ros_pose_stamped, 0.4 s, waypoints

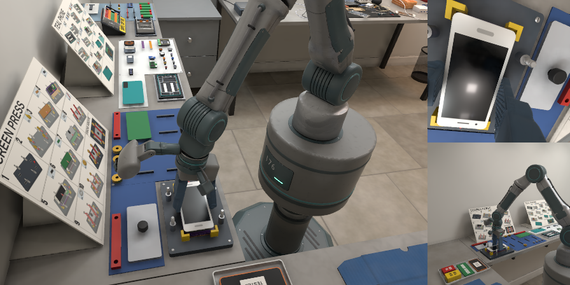R 546 85 42, 17 -5 -98, 94 -28 18, 68. Base. Camera 754 540 657, -41 -65 -64, -87 49 6
pose: {position: {x: 0.5459, y: 0.0853, z: 0.0421}, orientation: {x: 0.798, y: 0.596, z: 0.052, w: 0.072}}
gripper: {position: 0.0683}
base: {forward: 0.0000, left: 0.0000, turn_left: 0.000}

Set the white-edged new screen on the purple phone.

pose: {position: {x: 0.5460, y: 0.0857, z: 0.0340}, orientation: {x: 0.798, y: 0.596, z: 0.052, w: 0.072}}
gripper: {position: 0.0660}
base: {forward: -0.0001, left: 0.0002, turn_left: 0.000}
